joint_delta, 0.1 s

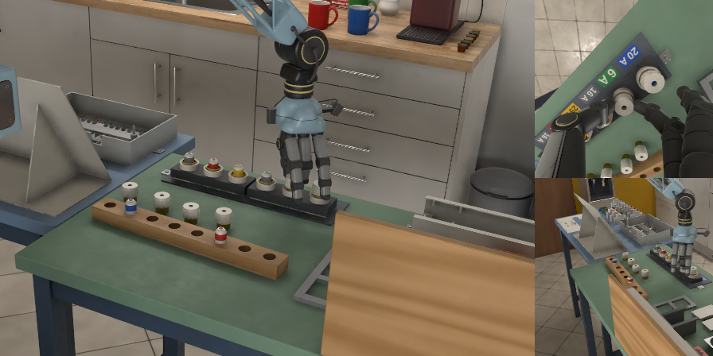R joints -6 78 -28 64 37 46 101, 877 -128 74, -1 -3 -100, -63 -78 3, 27, tips 0 -26 175, 30 95 176, 0 24 178, -30 95 176. Torso joints 786. Camera -410 -792 742, 79 45 -43, 51 -86 5

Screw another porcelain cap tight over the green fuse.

R498487499512498501497499t500499500i500500500m500501501r500500500
